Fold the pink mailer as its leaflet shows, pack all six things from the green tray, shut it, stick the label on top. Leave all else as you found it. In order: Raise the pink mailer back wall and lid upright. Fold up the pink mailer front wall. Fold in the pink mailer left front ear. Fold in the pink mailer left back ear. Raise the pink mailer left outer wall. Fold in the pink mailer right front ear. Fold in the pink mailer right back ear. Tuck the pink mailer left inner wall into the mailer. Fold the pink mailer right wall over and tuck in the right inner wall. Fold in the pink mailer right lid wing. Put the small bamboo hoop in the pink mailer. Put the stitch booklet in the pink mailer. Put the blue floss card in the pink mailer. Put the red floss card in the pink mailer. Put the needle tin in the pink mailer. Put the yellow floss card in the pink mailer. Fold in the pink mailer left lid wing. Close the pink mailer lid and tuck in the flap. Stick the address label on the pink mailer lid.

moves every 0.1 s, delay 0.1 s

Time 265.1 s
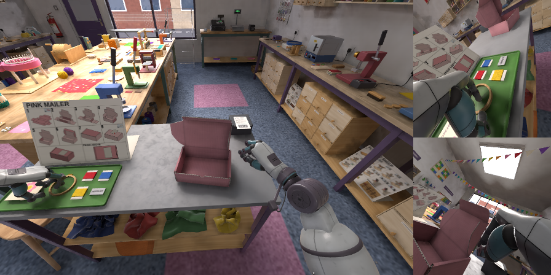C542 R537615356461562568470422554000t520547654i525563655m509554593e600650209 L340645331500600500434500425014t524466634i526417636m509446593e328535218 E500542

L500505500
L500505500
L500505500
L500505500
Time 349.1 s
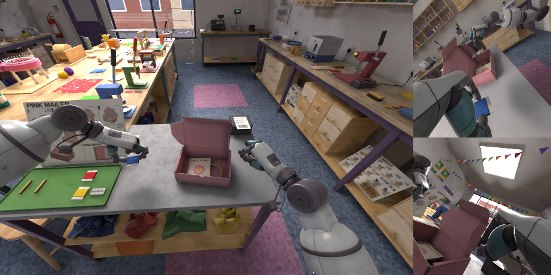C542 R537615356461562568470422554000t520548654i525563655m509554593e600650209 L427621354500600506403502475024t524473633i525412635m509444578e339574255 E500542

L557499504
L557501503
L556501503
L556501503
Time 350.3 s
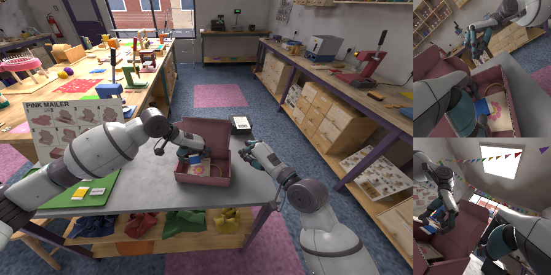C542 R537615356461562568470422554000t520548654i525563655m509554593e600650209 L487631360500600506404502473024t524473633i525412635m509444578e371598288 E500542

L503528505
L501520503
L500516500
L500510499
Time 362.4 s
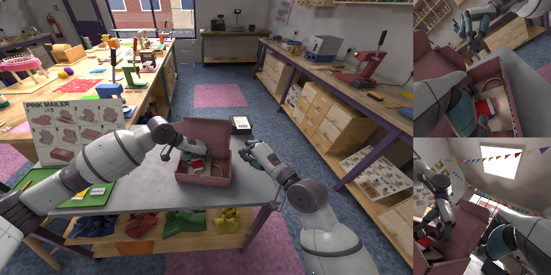C542 R537615356461562568470422554000t520548654i525563655m509554593e600650209 L489640362500600506404502473024t524474634i525413635m509445579e374603288 E500542

L499506500
hold
hold
hold
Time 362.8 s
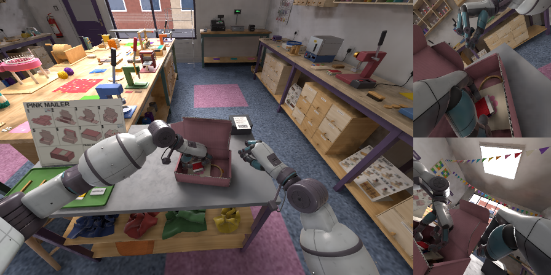C542 R537615356461562568470422554000t520548654i525563655m509554593e600650209 L489643362501600507404503473024t524474635i525413635m509445579e375604287 E500542

hold
hold
hold
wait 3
L500500500500500500500
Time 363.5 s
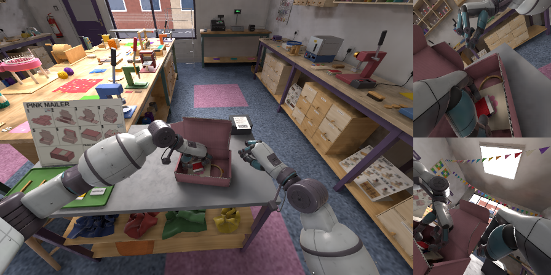C542 R537615356461562568470422554000t520548654i525563655m509554593e600650209 L489643362501600507404503473024t524474635i525413635m509445579e374604287 E500542

hold
hold
hold
hold
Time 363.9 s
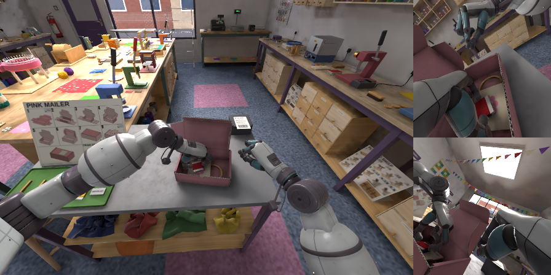C542 R537615356461562568470422554000t520548654i525563655m509554593e600650209 L489643362501600507404503473024t524474635i525413635m509445579e374604287 E500542

Lt500498499i500502499
Lt500501500i500501500
Li500499500
Lt500501500
Lt500501500i500498500
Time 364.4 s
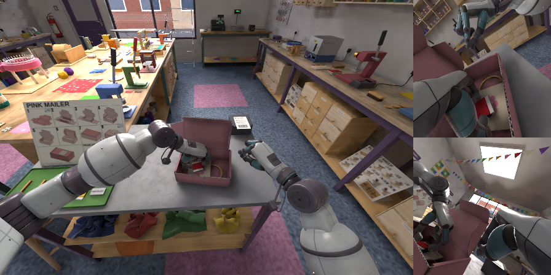C542 R537615356461562568470422554000t520548654i525563655m509554593e600650209 L489643362501600507404503473025t524475635i525413635m509445579e374604287 E500542

Lt500502500i500498500
Lt500505503i499494502m500501504
Lt498504504i498493505m500500507
Li498495505m500500507
Lt499501502m500500508
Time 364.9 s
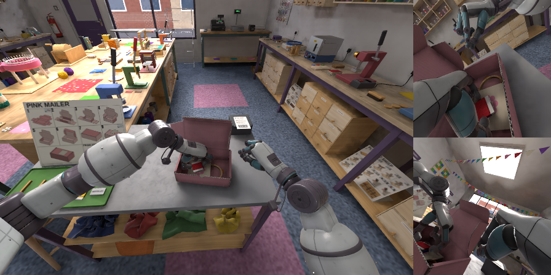C542 R537615356461562568470422554000t520548654i525563655m509554593e600650209 L489643362501600507404503473032t524479637i524407637m509446583e374604287 E500542

Lm500500506
Lt501500500m500500505
L500495499
L499485498
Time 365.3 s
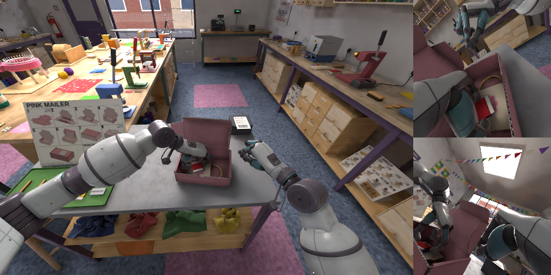C542 R537615356461562568470422554000t520548654i525563655m509554593e600650209 L489643362501600507404503473034t523480639i523405640m509445592e374604287 E500542

L497470495
L495457489
L486454486
L473460488
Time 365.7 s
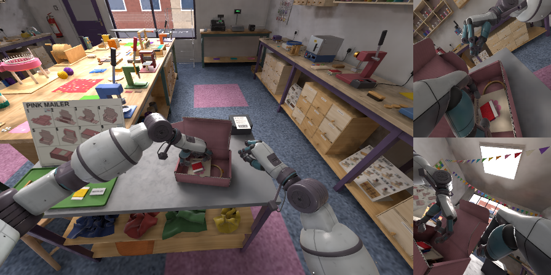C542 R537615356461562568470422554000t520548654i525563655m509554593e600650209 L488632360501600507404503473034t524480639i523405640m509446593e372600287 E500542

L460472491
L450486495
L445496497
L443500496e466479466
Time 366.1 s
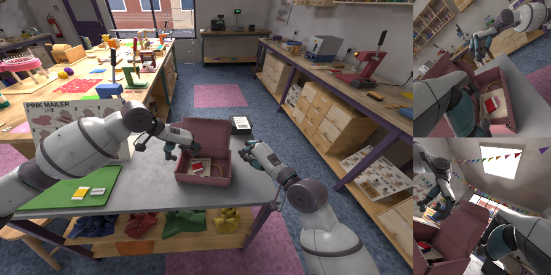C542 R537615356461562568470422554000t520548654i525563655m509554593e600650209 L473619356501600508404503473034t524480639i523405640m509445593e361592281 E500542

L448500495499496500500
L457501493499489500500
L465502491498484500500
L469502490498482500500
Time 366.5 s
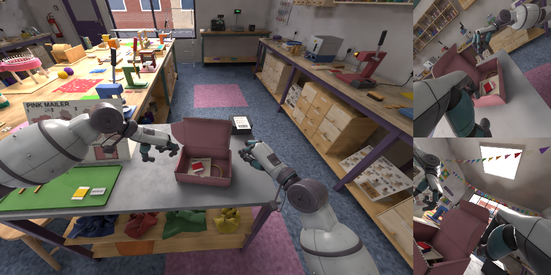C542 R538615356461562568470422554000t520548654i525563655m509554593e600650209 L453619354501600507406503467034t524480639i523405640m509445593e348584266 E500542

L470502490499481500500
L471502489499480500500
L471502488499480500500
L471502488499481499500
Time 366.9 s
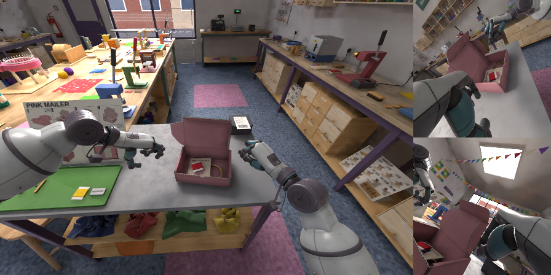C542 R537615356461562568470422554000t520548654i525563655m509554593e600650209 L440620349500600505418503442034t524480639i523405640m509445593e339576253 E500542

L470503487499481499500
L470503487499481500500
L471502488499481500500
L471502488499480500500
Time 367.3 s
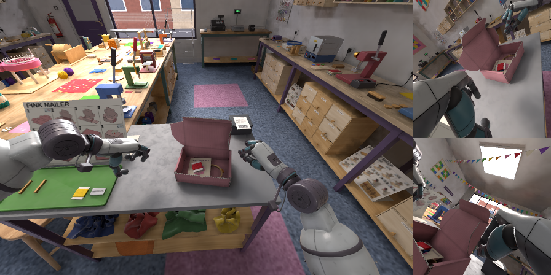C542 R537615356461562568470422554000t520548654i525563655m509554593e600650209 L427621344500600503437502422034t524480639i523405640m509445593e333565240 E500542

L471503488499480500500
L471503488500481500500
L471502488500481500500
L470502488499481499500
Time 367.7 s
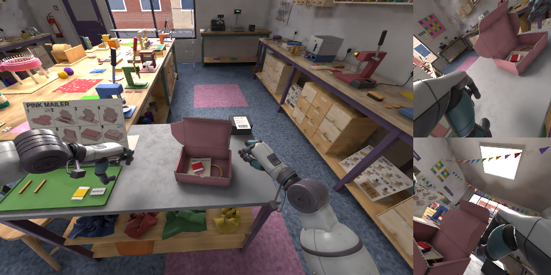C542 R537615356461562568470422554000t520548654i525563655m509554593e600650209 L415622339499600502462502408034t524480639i523405640m509445593e329552230 E500542

L470502488499480499500
L470503488499480500500
L471505489499482500500
L471509491499484500500
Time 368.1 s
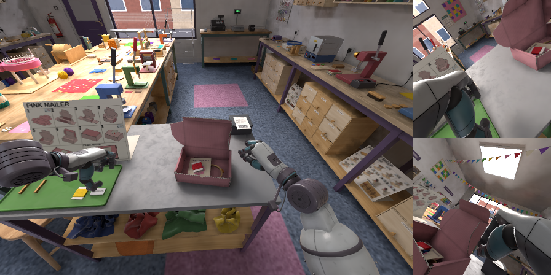C542 R537615356461562568470422554000t520548654i525563655m509554593e600650209 L403623334500600501490501401034t524480639i523405640m509445593e328538222 E500542

L471518494499488500500
L471528498
L477527501
L488515501
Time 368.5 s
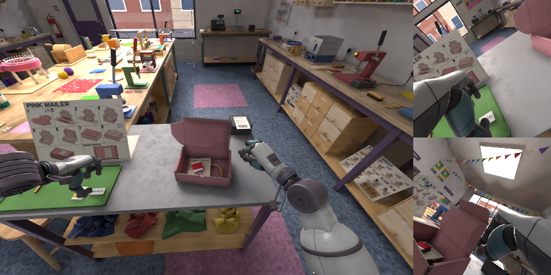C542 R537615356461562568470422554000t520548654i525563655m509554593e600650209 L391630332501600500506500400034t524480639i523405640m509445593e328532220 E500542

hold
hold
hold
hold
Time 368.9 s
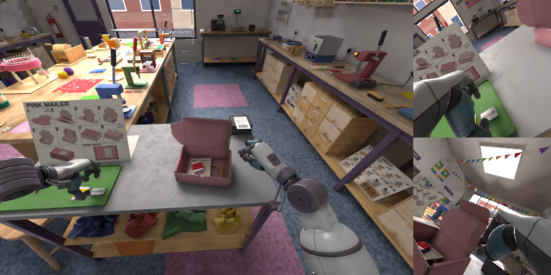C542 R537615356461562568470422554000t520548654i525563655m509554593e600650209 L388634332501600500506500400034t524480639i523405640m509445593e328532219 E500542

hold
L499511500t500498497i500501497
L498521500t500494495i501504495
L498526499i501504495
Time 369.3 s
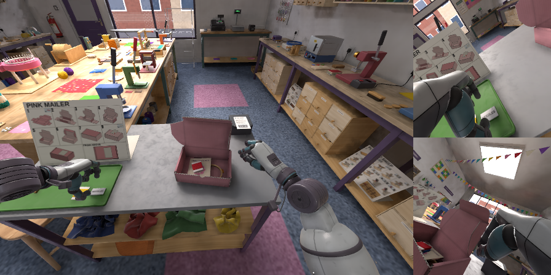C542 R537615356461562568470422554000t520548654i525563655m509554593e600650209 L388635332500600500506500400033t524479638i523405640m509445593e328533220 E500542

L498523500i501504498
L499519500i501504500
L500514500t501499499
L500509500t501498500i500502500
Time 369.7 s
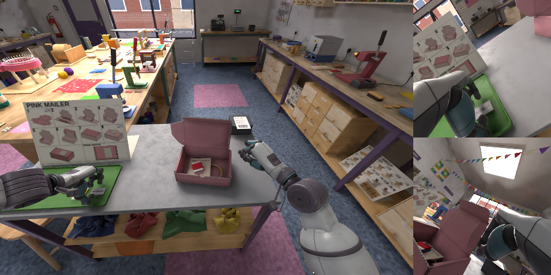C542 R537615356461562568470422554000t520548654i525563655m509554593e600650209 L387645332501600500506500400025t523474634i525411635m509445593e328539222 E500542

L500507500t501499500
L500504500t500497500i500503499m500500499
L500502500t500499500i500500499m499500500
Lt500499500
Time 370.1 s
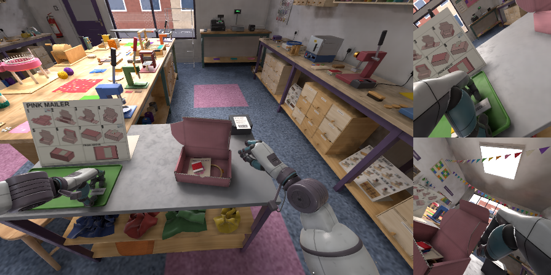C542 R537615356461562568470422554000t520548654i525563655m509554593e600650209 L387648332500600500506500400023t524472633i525413635m509445593e328541222 E500542

Lt500499500i500499501m500500501
Li500501501
Lt500495500i501504501
Lt500495500i501505500
Li501505500
Li500505500
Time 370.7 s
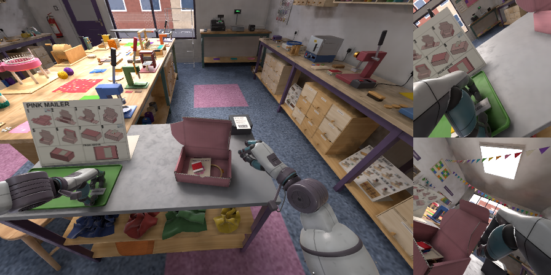C542 R537615356461562568470422554000t520548654i525563655m509554593e600650209 L387648332500600500506500400017t524468634i526416636m509445593e328541222 E500542

Lt500498500i500505500
Lt500502499i500501499
Lt500500499i500502499m500500498
Lt500498498i500503498m500501496
Lt500497499
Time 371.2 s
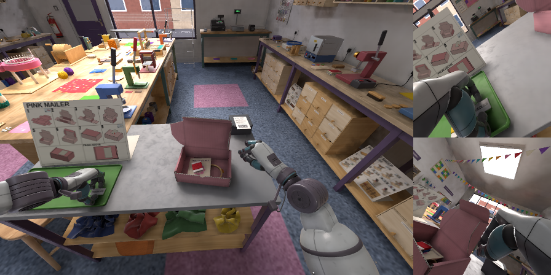C542 R537615356461562568470422554000t520548654i525563655m509554593e600650209 L387648332500600500506500400014t524468633i526420635m509445593e328541222 E500542

Lt500496499i501504499m500500496
Lm500500496
L500499500m500500496
L500495500m500500496
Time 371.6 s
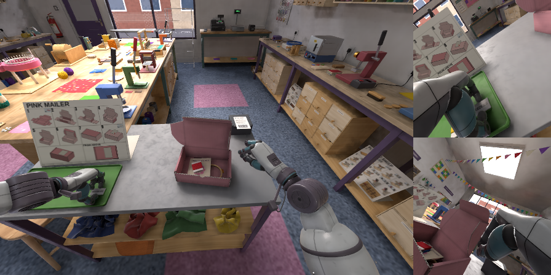C542 R537615356461562568470422554000t520548654i525563655m509554593e600650209 L387648332500600500506500400012t524466633i526421635m509446587e328541222 E500542

L500490500i500505498m500500496
L503482499
L506476498m500500496
L511471499500501500500
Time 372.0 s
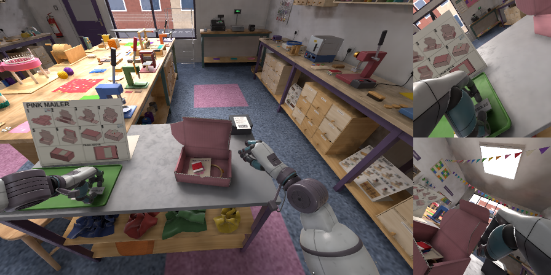C542 R537615356461562568470422554000t520548654i525563655m509554593e600650209 L388644331500600500506500400012t524465633i526421635m509446582e328538221 E500542

L515472500500504500500
L516477502500510500500m500498499
L517485504500516500500
L518490506501520500500
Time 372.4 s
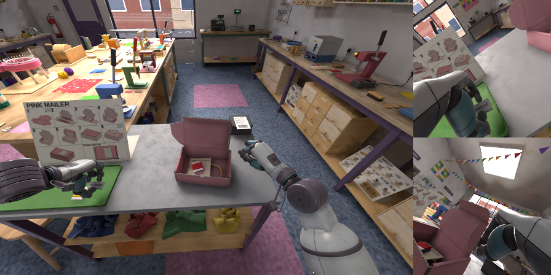C542 R537615356461562568470422554000t520548654i525563655m509554593e600650209 L393633331500600500500500400012t524465633i526421635m509445579e328534220 E500542

L519493507501520500500
L520493508501520500500
L521493508501520500500
L521492508501520500500
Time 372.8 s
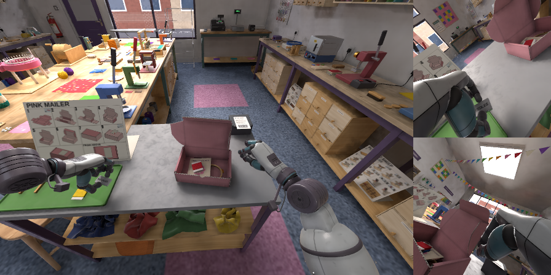C542 R537615356461562568470422554000t520548654i525563655m509554593e600650209 L401629334499600501472501404013t524465633i526421635m509444579e328537222 E500542

L520492508501520500500
L520493507500520500500
L520493507500520500500
L521493508501520500500
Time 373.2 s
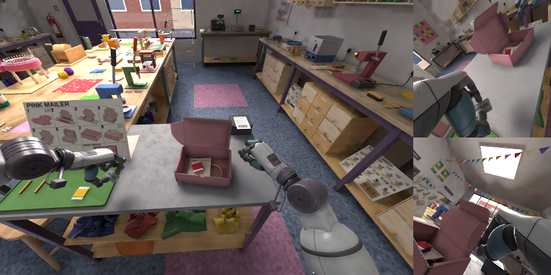C542 R537615356461562568470422554000t520548654i525563655m509554593e600650209 L410626337499600503445502416013t524465633i526421635m509444579e328546226 E500542

L521492508501520500500
L521492508501520500500
L520493508501519501500
L521494507500519501500e509528524
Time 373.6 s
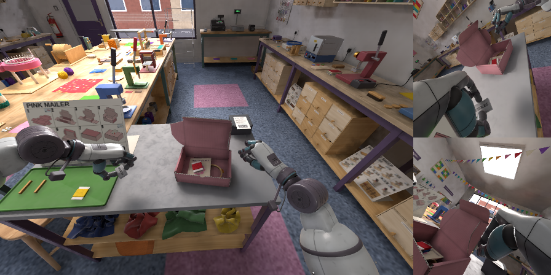C542 R537615356461562568470422554000t520548654i525563655m509554593e600650209 L418623340500600504424503435013t524465633i526421635m509444579e330559233 E500542

L522494508500519500500
L527494509500517500500
L534496510500513500500
L544498511
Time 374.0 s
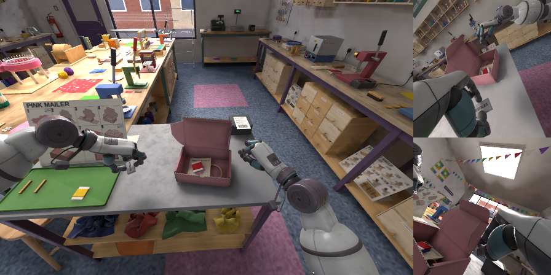C542 R537615356461562568470422554000t520548654i525563655m509554593e600650209 L428620344501600505409503458013t524465633i526421635m509444579e335571244 E500542

L551499512
L555500513
L556500513
L556501513
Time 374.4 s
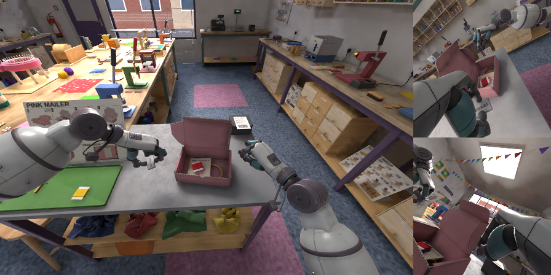C542 R537615356461562568470422554000t520548654i525563655m509554593e600650209 L448620349501600505407502463013t524465633i526421635m509444579e345585260 E500542

L556501512
L556501512
L554503512e537517537
L547511513
